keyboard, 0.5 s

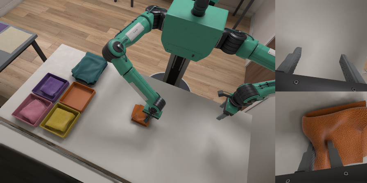R 114 1025 405, -14 99 6, -90 -16 41, 27. L 507 846 366, -13 99 -4, 48 9 87, 79. Base. Camera 1049, 3 86 50, 100 -4 0

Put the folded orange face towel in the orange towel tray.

R> a3 r1 w1 k1 l2 x7
